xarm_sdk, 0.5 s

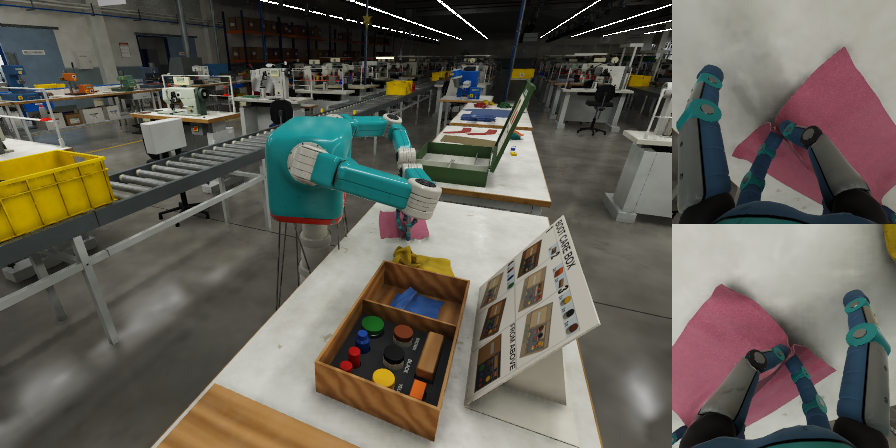R 352 -29 42, 0 1 -100, -100 -1 0, 0, tips 0 -3 124, 76 0 122, 0 10 124, -78 0 121. L 352 201 41, 1 0 -100, 100 0 1, 1, tips 0 3 124, 77 0 121, 0 -11 124, -79 0 121. Base. Camera 220 -1206 616, -10 90 -43, 99 11 -1
right.set_servo_cartesian([351.8, -29.5, 41.8, -179.9, 0.5, -89.7])
right.set_gripper_position(0)
right.move_thumb(0.0, -3.2, 124.1)
right.move_index(75.8, 0.0, 121.8)
right.move_middle(0.0, 9.7, 124.1)
right.move_ring(-78.0, 0.0, 120.7)
left.set_servo_cartesian([352.3, 201.3, 40.9, 179.3, -0.2, 90.2])
left.set_gripper_position(5)
left.move_thumb(0.0, 3.1, 124.2)
left.move_index(76.8, 0.0, 121.3)
left.move_middle(0.0, -11.0, 124.2)
left.move_ring(-78.9, 0.0, 120.6)
base.move(0.0, 0.0, 0.0)

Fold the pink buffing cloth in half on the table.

right.set_servo_cartesian([378.9, -29.7, 92.7, -179.8, 0.1, -89.7])
right.move_thumb(0.0, 11.5, 114.7)
right.move_index(76.1, 0.0, 121.8)
right.move_middle(0.0, -10.5, 111.6)
right.move_ring(-75.0, 0.0, 121.7)
left.set_servo_cartesian([380.3, 201.6, 92.2, 179.4, -0.2, 90.2])
left.set_gripper_position(0)
left.move_thumb(0.0, -11.6, 114.8)
left.move_index(74.8, 0.0, 122.3)
left.move_middle(0.0, 9.7, 111.7)
left.move_ring(-75.9, 0.0, 122.0)
